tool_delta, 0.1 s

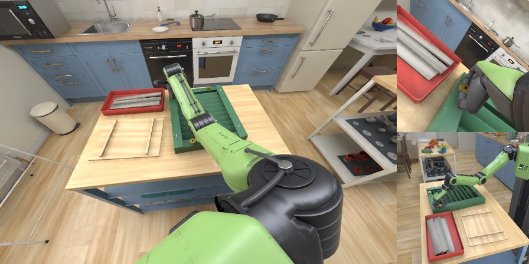R -154 489 653, 0 100 0, -29 0 96, 9, tips 17 31 107, 18 65 109, 6 44 71, -10 41 62. Base. Head -35 52. Camera 540, 0 79 62, 100 0 0

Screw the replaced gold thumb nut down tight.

R501500500500500500503t501497499i499503500m500500499r500500499 E500500
